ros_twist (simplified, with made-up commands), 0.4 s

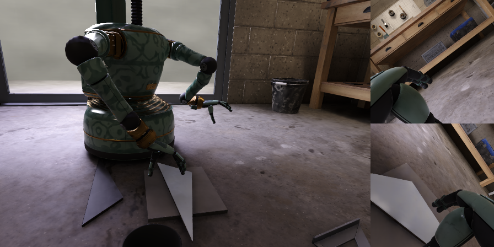R 354 -196 66, 9 -1 -100, 73 68 6, 81, tips 12 -11 103, 18 89 104, 3 90 105. L 318 300 142, 56 26 -79, -56 -58 -59, 81, tips 13 10 103, 18 -89 104, 4 -90 105. Camera 739 -711 419, -51 81 -29, 84 54 4

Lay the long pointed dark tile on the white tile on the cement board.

right_twist: {linear: {x: -0.173, y: -0.115, z: 0.002}, angular: {x: -0.16, y: -0.23, z: 0.25}}
right_gripper: {position: 0.081}
right_thumb: {thumb_x: 0.000, thumb_y: 0.000, thumb_z: 0.000}
right_index: {index_x: 0.000, index_y: 0.000, index_z: 0.000}
right_middle: {middle_x: 0.000, middle_y: 0.000, middle_z: 0.000}
left_twist: {linear: {x: 0.000, y: 0.000, z: 0.000}, angular: {x: 0.00, y: 0.00, z: 0.00}}
left_gripper: {position: 0.081}
left_thumb: {thumb_x: 0.000, thumb_y: 0.000, thumb_z: 0.000}
left_index: {index_x: 0.000, index_y: 0.000, index_z: 0.000}
left_middle: {middle_x: 0.000, middle_y: 0.000, middle_z: 0.000}
